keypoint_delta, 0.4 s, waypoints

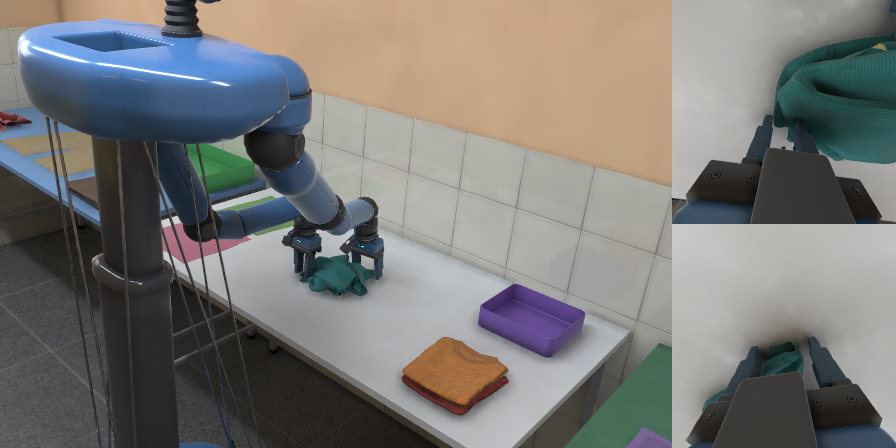R 147 938 1784, 12 98 17, 82 0 -57, 67. L -50 930 1748, 0 100 0, 73 0 -69, 32. Base. Camera 953, 2 40 91, 100 -5 0

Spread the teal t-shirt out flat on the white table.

R500501500523499485478499516 L499501500490501510510500491 B500500500
